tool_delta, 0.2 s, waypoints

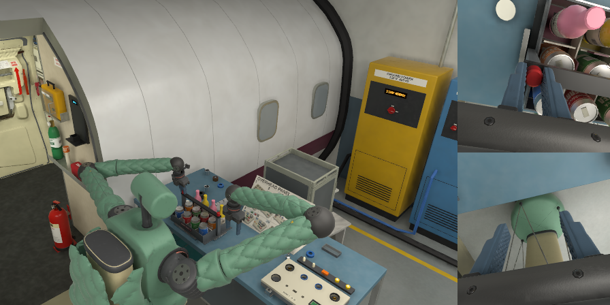R 56 1206 1514, 0 100 0, 70 0 -71, 60. L -240 1288 1971, 15 98 15, 71 0 -71, 19. Base. Camera 1447, 1 46 89, 100 -3 0

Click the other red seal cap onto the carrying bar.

R500500500 L500500500500500500510 B500500500
